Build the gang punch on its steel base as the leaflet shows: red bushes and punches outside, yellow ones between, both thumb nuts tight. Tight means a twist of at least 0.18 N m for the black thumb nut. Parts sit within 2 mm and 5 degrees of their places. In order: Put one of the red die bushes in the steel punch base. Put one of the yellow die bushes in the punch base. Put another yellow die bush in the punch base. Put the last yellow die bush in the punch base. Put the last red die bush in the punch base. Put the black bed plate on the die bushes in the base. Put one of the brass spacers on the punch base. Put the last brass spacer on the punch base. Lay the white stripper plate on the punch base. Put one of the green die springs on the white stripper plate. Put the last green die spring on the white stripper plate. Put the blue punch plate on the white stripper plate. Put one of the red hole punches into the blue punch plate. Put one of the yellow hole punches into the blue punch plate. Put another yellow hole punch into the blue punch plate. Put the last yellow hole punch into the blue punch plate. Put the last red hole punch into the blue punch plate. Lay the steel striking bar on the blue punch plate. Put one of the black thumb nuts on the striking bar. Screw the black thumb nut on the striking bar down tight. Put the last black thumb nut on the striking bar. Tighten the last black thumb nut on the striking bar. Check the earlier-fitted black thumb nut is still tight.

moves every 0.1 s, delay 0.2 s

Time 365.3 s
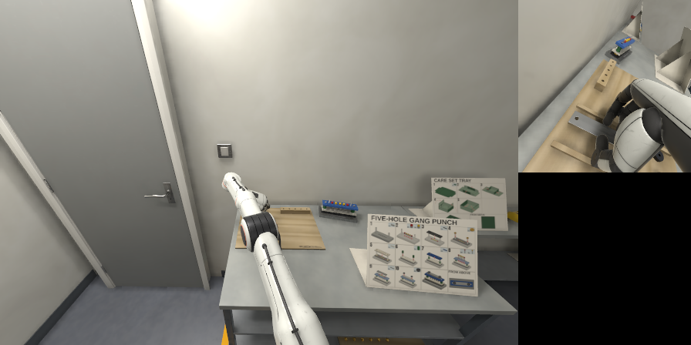C528 R499675459501599517600500498010t525544655i525586657m509563592r486560582l469558575e500599347

Rt502518491i503483491m500500499l501500499
R501497499
R502488499500499500500t502519490i503482490m500500499r500501499
R505479500500497500500
R512472501501491501500t502520490i503481490m500501499r499501498l500501499
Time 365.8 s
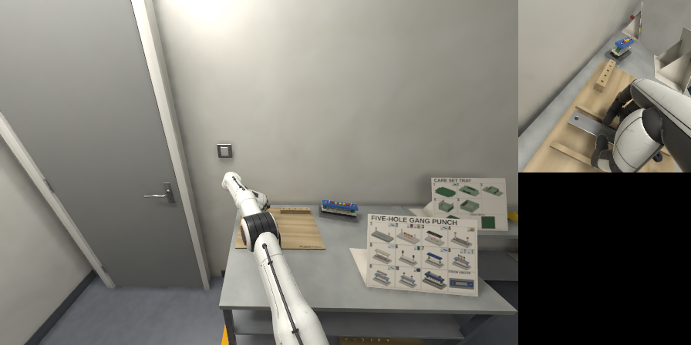C528 R499675458501599517600500498010t525544655i526586657m509563592r486560582l469558574e500598346

R519472501501486501500
R522475502500483501500t503521489i504480489m500501498
R522481502500482500500
R523485502501483500500
R522486502501483501500
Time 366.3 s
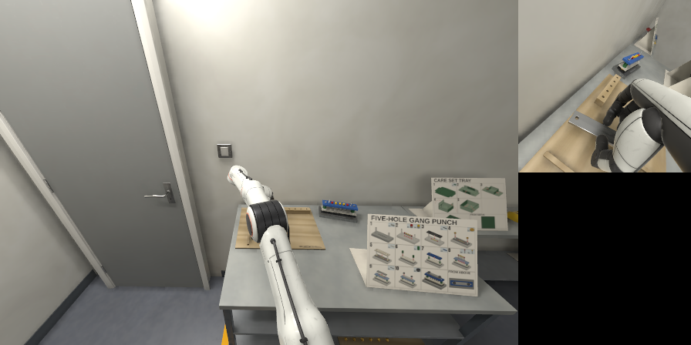C528 R506663460497599517598500518010t525544655i525586657m509564590r485561580l469559573e506582341

R522487502501483501500
R522488502501483500500
R522489502502483500500
R522490503502483501500
R522490503501483501500
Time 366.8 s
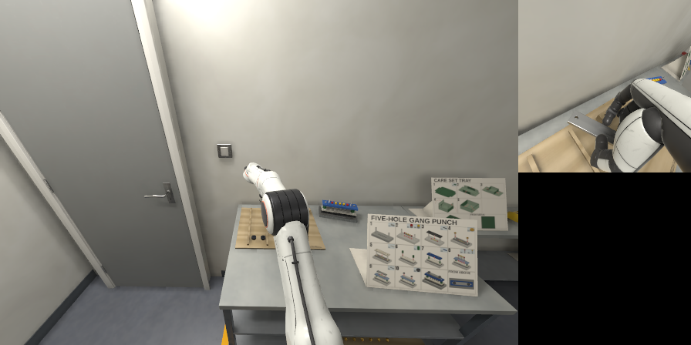C528 R517656461491598515587501549010t526544655i526586657m509564589r485561580l469559573e516567332

R522490503501483501500
R522491503501483501500
R522491503501483501500
R522491503501483501500
R522491503501483501500
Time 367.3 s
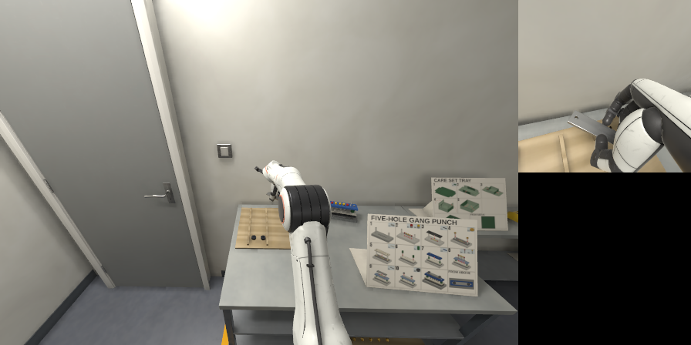C528 R528652463485598512566501575010t526544655i526586657m509564589r485561580l469559573e526561328

R522492503501483501500
R521495504501483501500
R520501504502484501500
R517507503502486501500
R510507501501492501500
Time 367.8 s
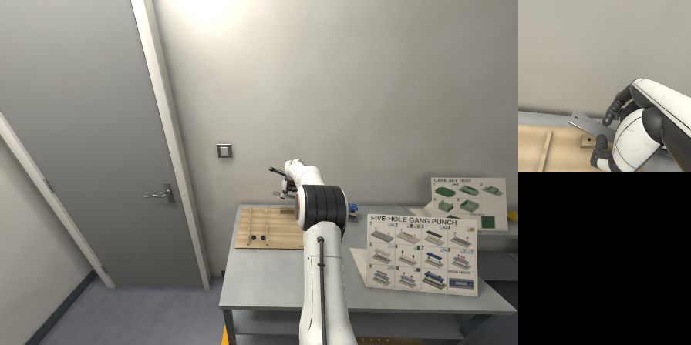C528 R540649465482598507538501592010t526544655i526586657m509564589r485561580l469559573e534562328

hold
hold
R500498498
hold
hold
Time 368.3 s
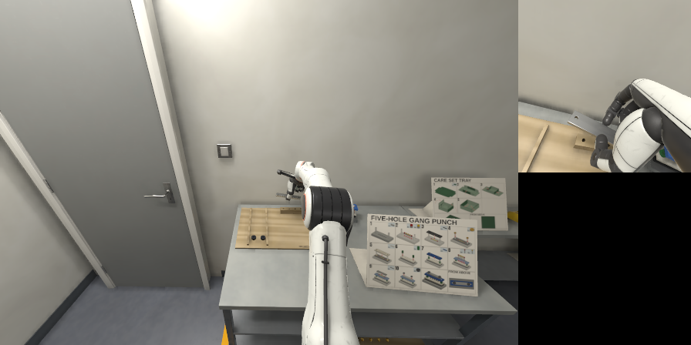C528 R544652466480598505526500597010t526544655i526586657m509564589r485561580l469559573e538564330

hold
R499498499
hold
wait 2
B499497500
B497490500
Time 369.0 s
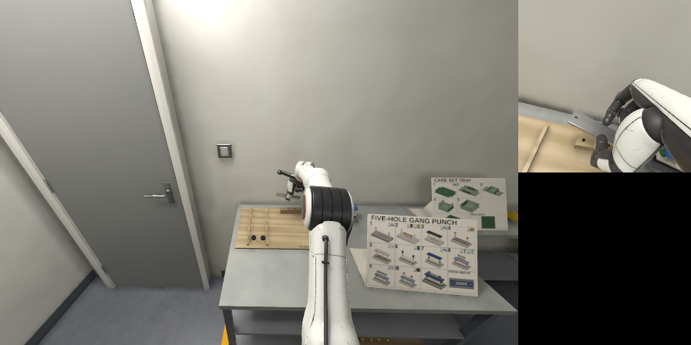C528 R544652466480598506526500596010t526544655i526586657m509564589r485561580l469559573e538564330

B494479500
B491468500
B487459500
B485451500
B484445500
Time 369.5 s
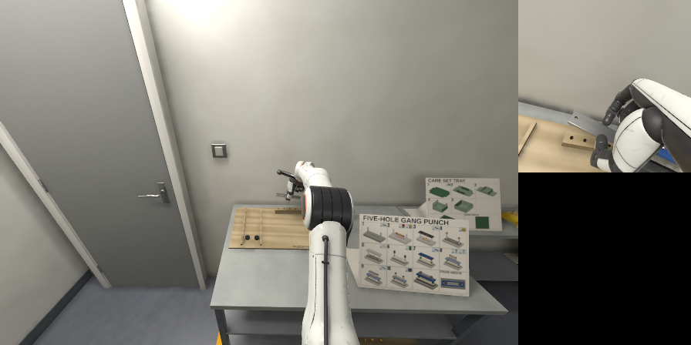C528 R545651466480598506526500596010t526544655i526586657m509564589r485561580l469559573e536564330

B482440500
B481439500
B481438500
B482439500
B483444499
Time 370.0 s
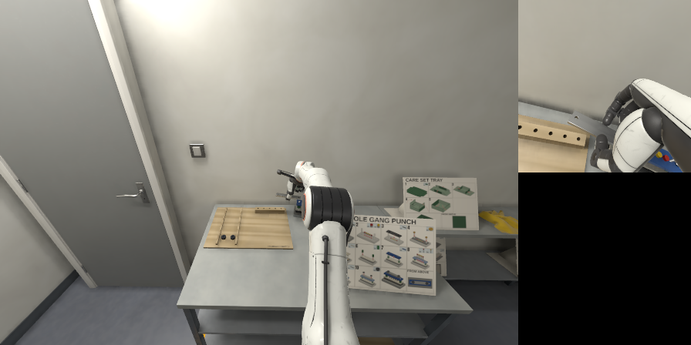C528 R544651466480598506526500596010t526544655i526586657m509564589r485561580l469559573e535564330

B484449499
B487457500
B490465500
B493476500
B496487500
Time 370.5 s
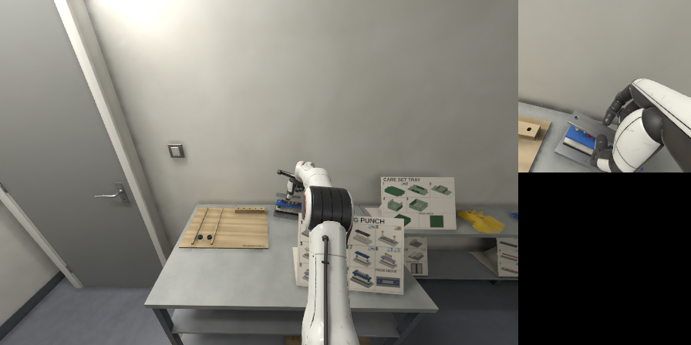C528 R544652466480598506526500597010t526544655i526586657m509564589r485561580l469559573e536564330

hold
hold
hold
hold
R503504500499498500500
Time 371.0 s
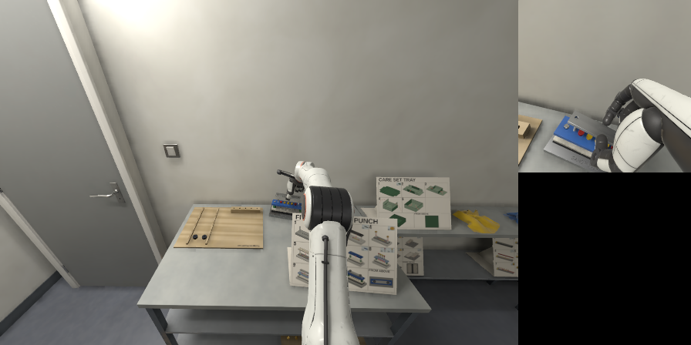C528 R544652466480598506526500597010t526544655i526586657m509564589r485561580l469559573e538564330

R505509502498497501500
R505512501
R502509500
R499505498
hold
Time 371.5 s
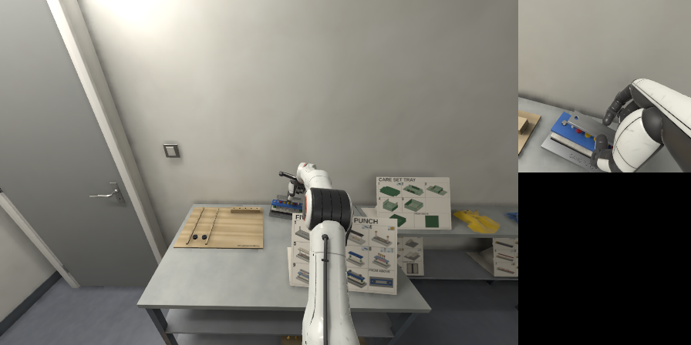C528 R546656467479598503524502597010t526544655i526586657m509564589r485561580l469559573e540567332

hold
R500497499
R500498499
R500500500
R500503500499499501500
R500503500
R501502499
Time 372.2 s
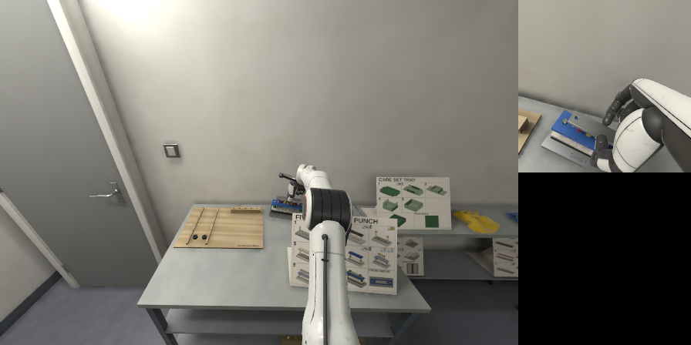C528 R546658467479598503524502597010t526544655i526586657m509564589r485561580l469559573e540567333

R500500499
R500500499
R499500499
R499500498
hold
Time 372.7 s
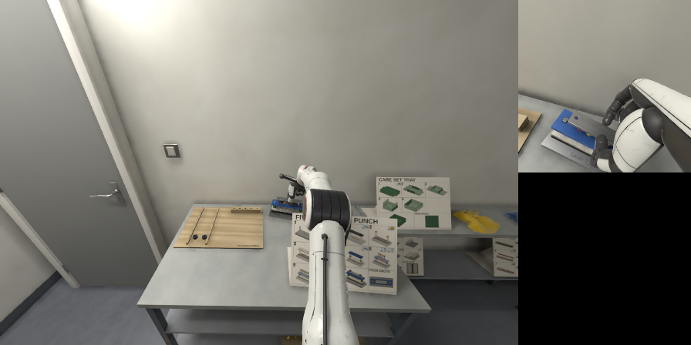C528 R546660467478598502523503597010t526544655i526586657m509564589r485561580l469559573e540569334

R500499498
R501500498
R501500499
R500500500
hold
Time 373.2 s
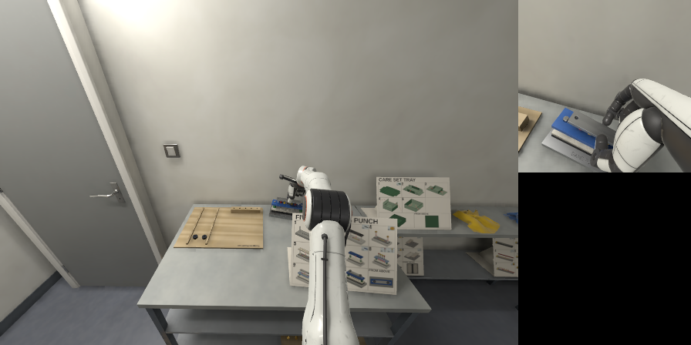C528 R546660467478598502523503597010t526544655i526586657m509564589r485561580l469559573e540568334

R499499499
R499499498
hold
hold
R500498499
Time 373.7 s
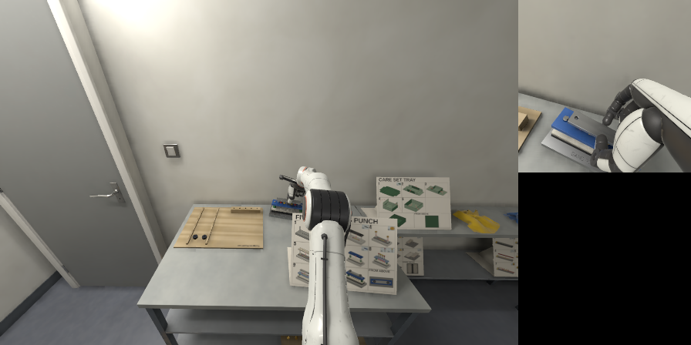C528 R546661467478598502523503597010t526544655i526586657m509564589r485561580l469559573e540569334

hold
R500499499
R500500499
R500501498500501499500
R500502498
R499501499
R500500499
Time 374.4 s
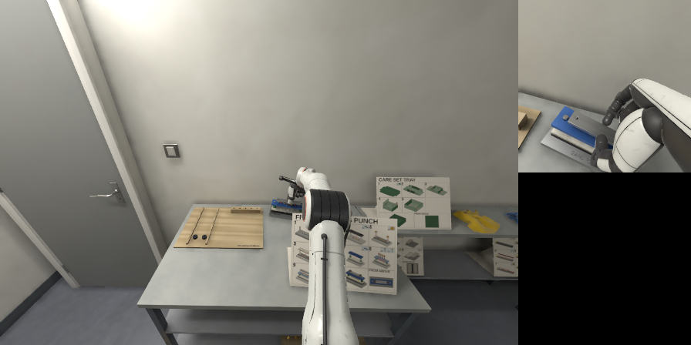C528 R546662467479598502524503597010t525544655i526586657m509564589r485561580l469559573e540569334

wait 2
R500498499
R500499499t501516493i502485492l500500499
Rt500506498i500495498l500500499
Rt500499500i500501500l500500501
Rt500498500l501500501
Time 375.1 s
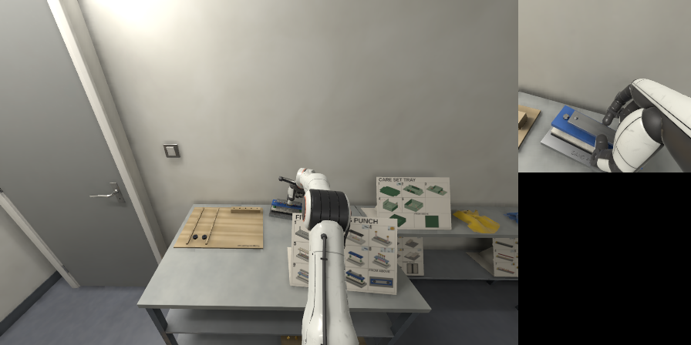C528 R546663467479598502524503597010t525544655i526586657m509564589r485561580l469559573e540569334

Rt500497500i500503500
Rt500496500i500506500m500499503r500499502l501499502
Rt499494499i499509499m500498509r501497505l501498505
Rt499497499i498506499m500497511r500499504l501497507
Rm499499510r501496506l500499505
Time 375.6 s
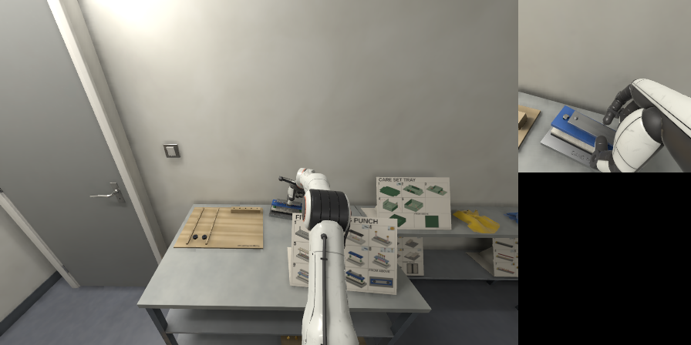C528 R546663467479598502524503597015t525541655i526590657m509564590r485561581l469559573e540569334

Rm499500506r500497505l500501504
Rm500501504r500498505l501500502
Rl501500502
Rr500500502
Rr500501502l500499502
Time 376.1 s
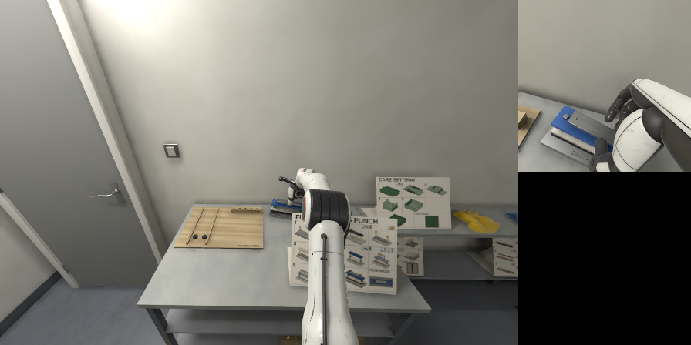C528 R546663467479598502524503597020t524538654i524596657m509562604r486556590l469557582e540569334

Rr500501502
R500498499r500501502l501499501
R500494499
R497489498
R487486493500499500500
R474486488500498499500
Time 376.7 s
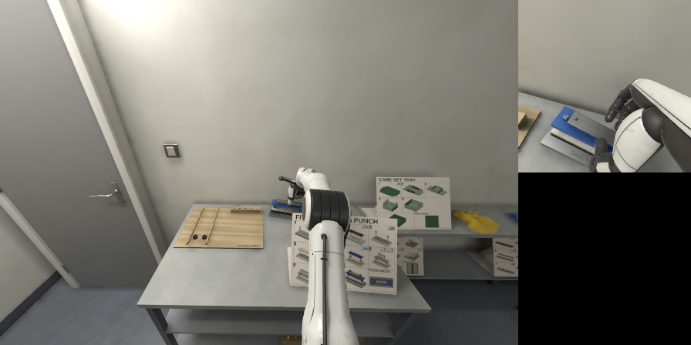C528 R546662467479598502524503597020t524538655i524596657m509562605r486557594l470556584e540569334

R463491484500498499500
R456496481500497498500
R452499479499497498500
R451499479499497499500
R452501480500497499500
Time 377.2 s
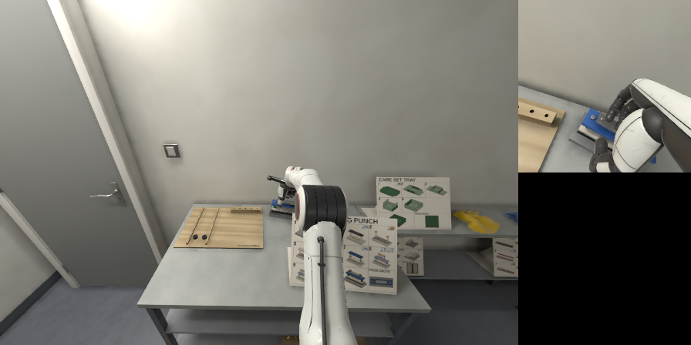C528 R528657460481598502520502598020t524538655i524596657m509562605r486557594l470556584e534561328

R454502480500497498500
R452502479
R453502480499498499500
R453502480500497499500
R453503480500497499500
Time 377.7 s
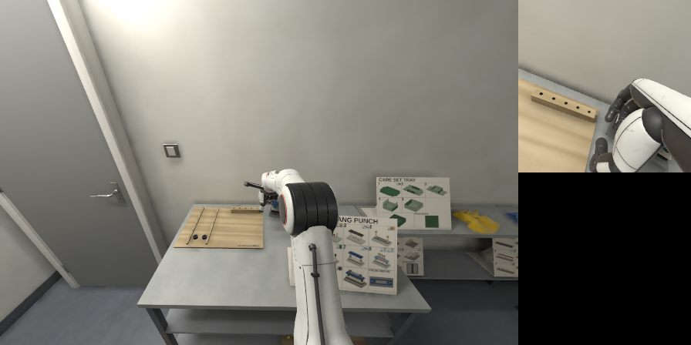C528 R502658449484599501516501599020t524538655i524596657m509562605r486557594l470556584e524555320

R453503480500497499500
R453503480499497499500
R454504480499497499500
R454504481500497499500
R453505480500497499500
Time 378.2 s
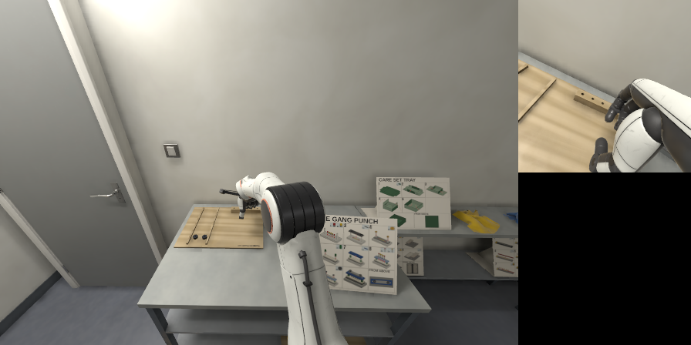C528 R476660439486599501511501599020t524538655i524596657m509562605r486557594l470556584e515553315

R454506480500497499500
R454507480500497499500
R454508480500497499500
R455509480500497499500
R456512481500497499500
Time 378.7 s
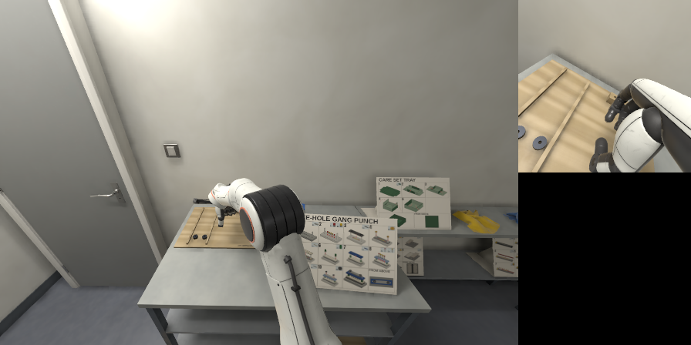C528 R450664428489599500506500600020t524538655i524596657m509562605r486557594l470556584e506554313

R459519482500498499500
R466524485500498499500
R480525491
R493521496
R500512499
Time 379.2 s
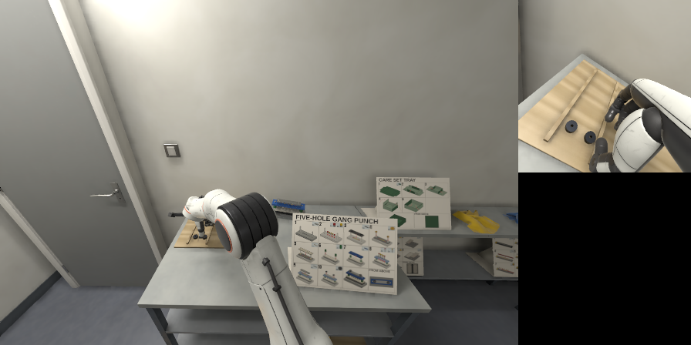C528 R428675419493600500502500600020t524538655i524596657m509562605r486557594l470556584e494559314

hold
hold
hold
hold
hold
R502499500
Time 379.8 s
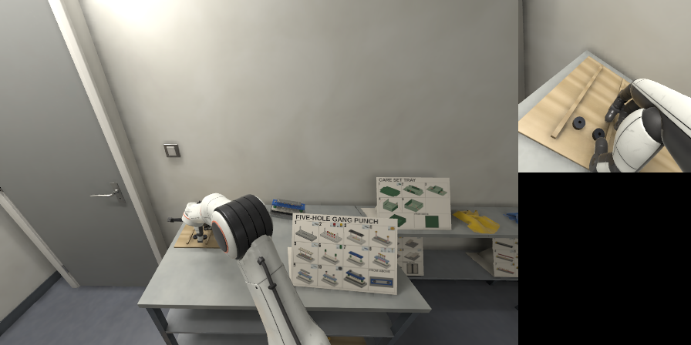C528 R427679419492600500501500600020t524538655i524596657m509562605r486557594l470556584e492562315

R503499500
hold
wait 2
R501504500
R501509500
R501510499
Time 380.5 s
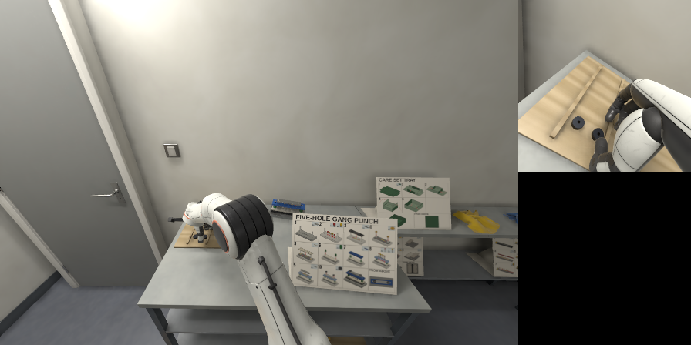C528 R428679419492600500501500600020t524538655i524596657m509562605r486557594l470556584e492562316

R501508499
R501507499
R501507500
R501505500
R501503499
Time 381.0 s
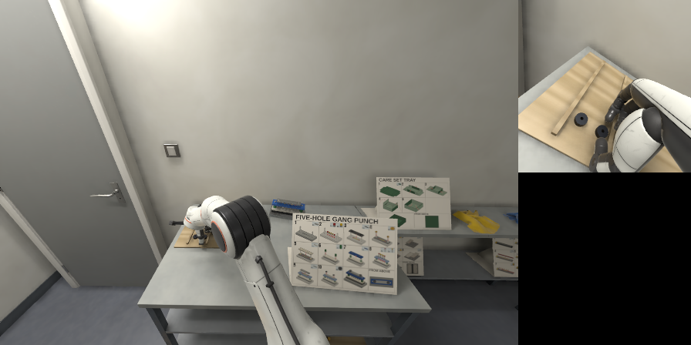C528 R428685419492600500501500600020t524538655i524596657m509562605r486557594l470556584e491564317

R501501499
R501501499
hold
hold
Rt500503500i500498500
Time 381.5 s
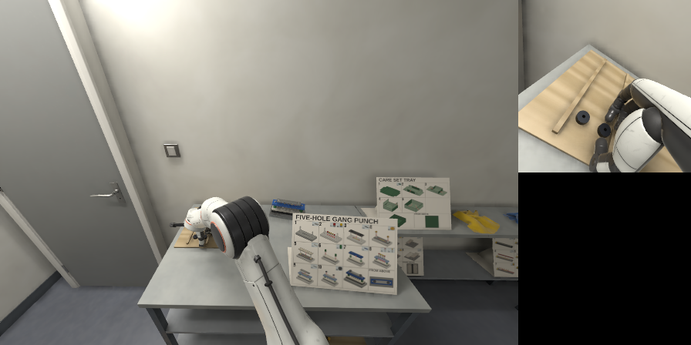C528 R428687419492600500501500600020t524538655i524595656m509562605r486557594l470556584e490565318

Rt500505500i500495500
hold
Ri500496501
Ri500496501
Rt500502500i501496500
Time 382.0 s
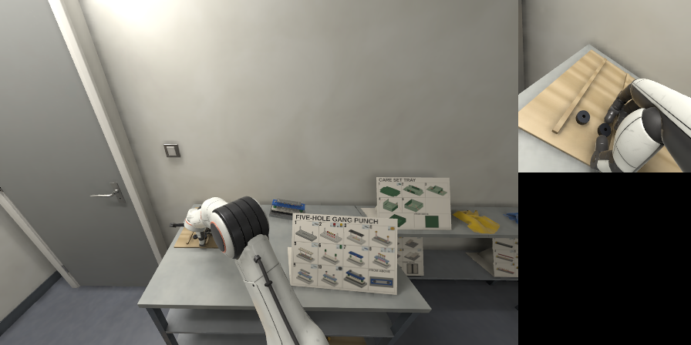C528 R428687419492600500501500600013t524542655i525591656m509562605r486557594l470556584e490565318

Rt500503500i501495500
Rt500503500i501495500
Rt500502499i500498499
Rt501509496i501491496m500500497r500501497l500500497
Rt502517493i503485492m500499495r500500496l501500496
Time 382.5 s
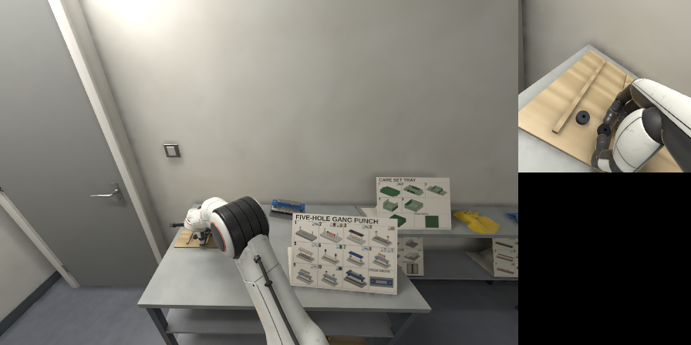C528 R427687419492600500501500600009t524544655i526586657m509562605r486557594l470556584e490565318

Rt502518492i503483491r500500496l501501496
Rt502520492i503482491m500500495r500500496l501501496
Rm500500496r500500496
Rm500500496r500501496l500501497
R501500500m500500496r500501496l500501497
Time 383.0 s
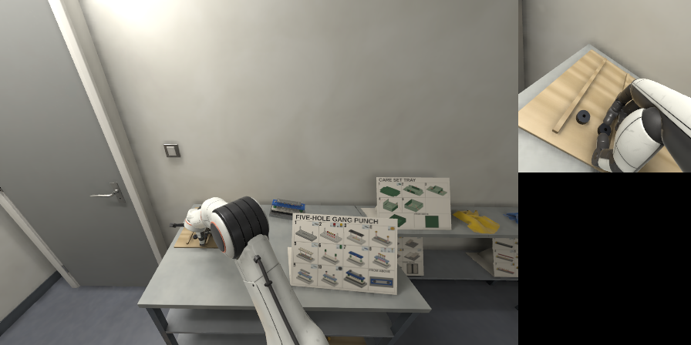C528 R428687419492600500501500600006t524546654i525585656m509562598r486557588l470557578e490565318

Rm500500496r499501496l500501497
Rt503519491m500500496r499501496l500501497
R502497500
R502494500m500501497r500502498l500501498
R501487500
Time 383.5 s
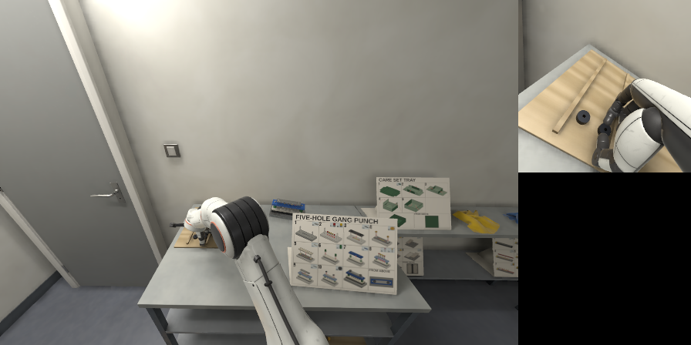C527 R428687419492600500501500600006t524546654i525585656m509562592r486558581l469558574e490565318

R502479500500499500500m500502499r500502499
R511469503500498500500
R522465506500497500500
R534468510500496501500
R543475513500494501500
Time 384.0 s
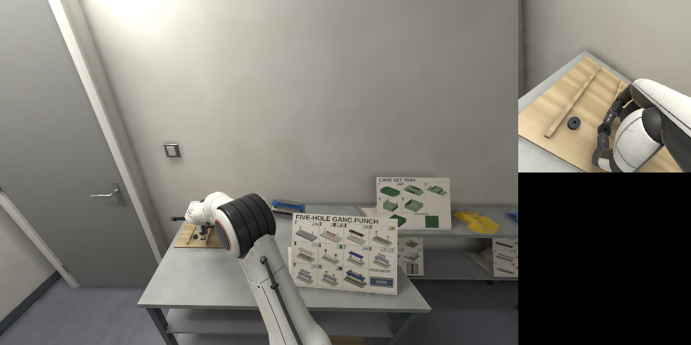C528 R431676420492600500499500600007t524546654i525585656m509564589r486560580l469559572e494561315

R548482515500493500500
R548485516500494500500
R549487515500494500500
R550488516500494500500
R550490516500493500500
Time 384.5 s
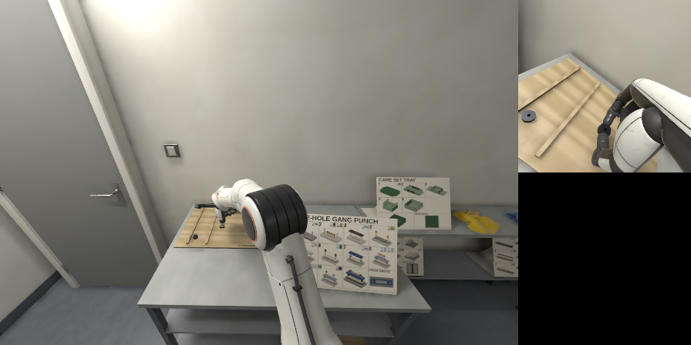C528 R454665428492600500488499599007t524546654i525585656m509564589r486561580l469559572e507554313

R549492515500493501500
R550492516501494500500
R550492516501494500500
R550492516500493500500
R549493515500493500500
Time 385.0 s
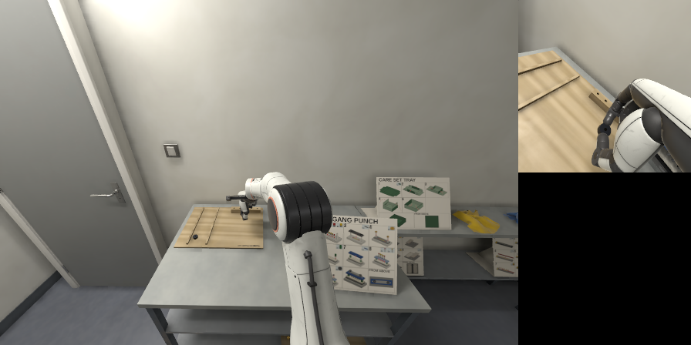C528 R481661437492600499476498597007t524546654i525585656m509564589r486561580l469559572e518552315

R549493515501493500500
R550494516501493500500
R551494516501494500500
R550495516500494500500
R550494516500493500500
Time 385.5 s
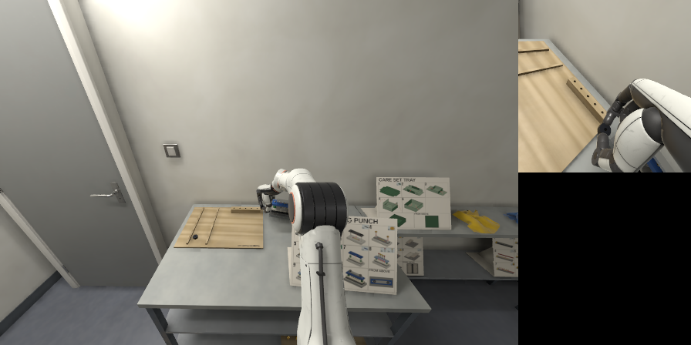C528 R509657446491600499463498593007t524546654i525585656m509564589r486561580l469559572e529555321

R549495516501493500500
R549496515501494501500
R550496515500494501500
R550497516500494500500
R547498516501494500500
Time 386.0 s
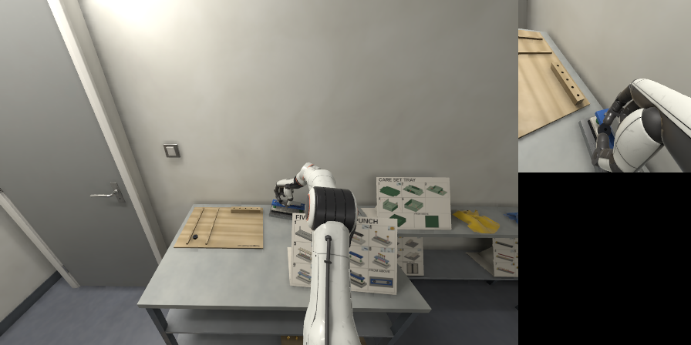C528 R536655455491600498451497587007t524546654i525585656m509564589r486561580l469559572e541565330

R544501514501494500500
R539504512501495500500
R525509508
R511513503500499500500
R502510500
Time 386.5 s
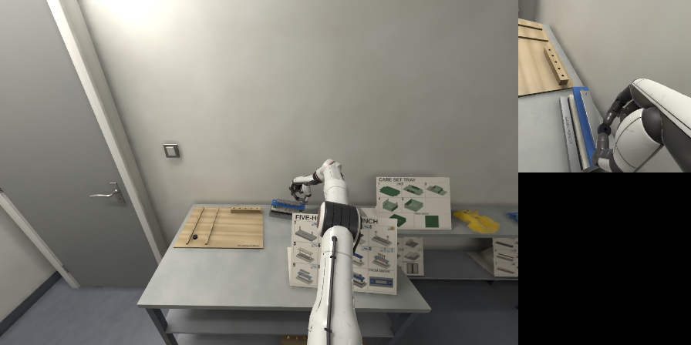C528 R560656463491600498442496581007t524546654i525585656m509564589r486561580l469559572e554585342

hold
hold
hold
hold
R498499499
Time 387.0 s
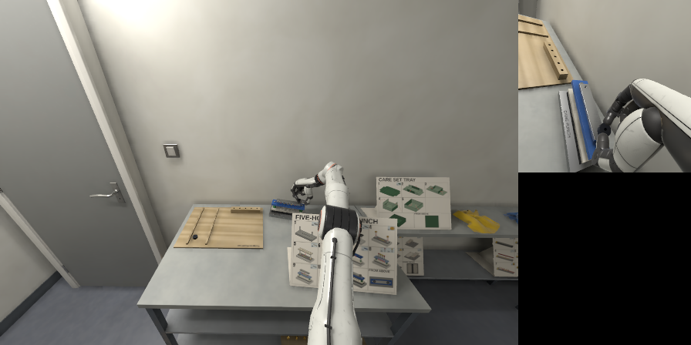C528 R561660464491600498441496581007t524546654i525585656m509564589r486561580l469559572e556590344

R497498498
hold
hold
hold
R499501499
R500503498
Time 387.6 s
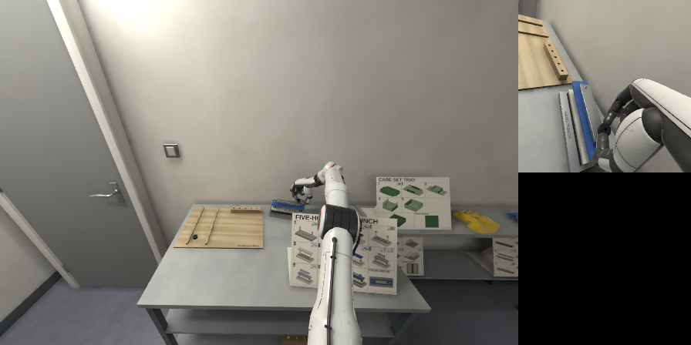C528 R561660464491600498441496581007t524546654i525585656m509564589r486561580l469559572e556589344

R500503498
R500501498
R499501499
R499501500
R499500499
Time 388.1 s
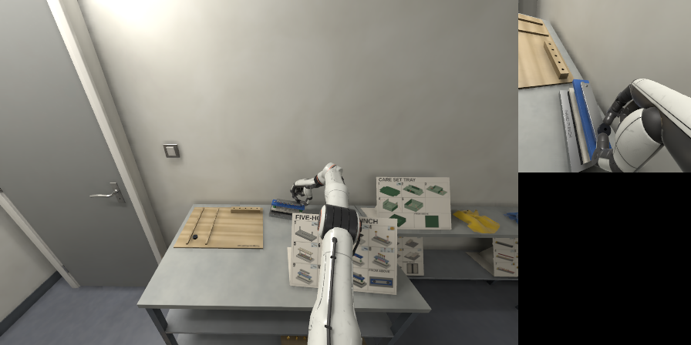C528 R561661463491600498441496581007t524546654i525585656m509564589r486561580l469559572e556589344

R498499498
R499499498
R500499497
R500500498
R501500499
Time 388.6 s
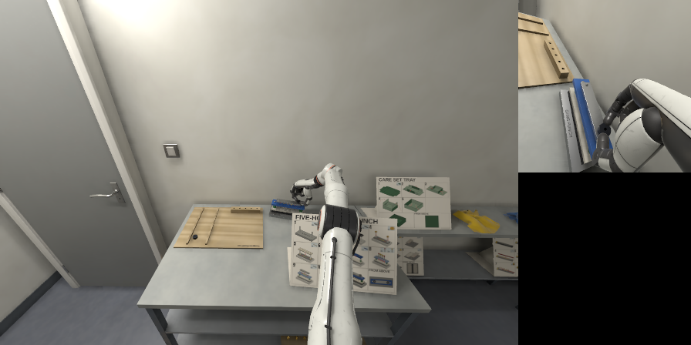C528 R561662463491600498441497581007t524546654i525586656m509564589r486561580l469559572e556589344

R500500499
R499501499
hold
hold
R500501499501507500500
R500501498501515500500
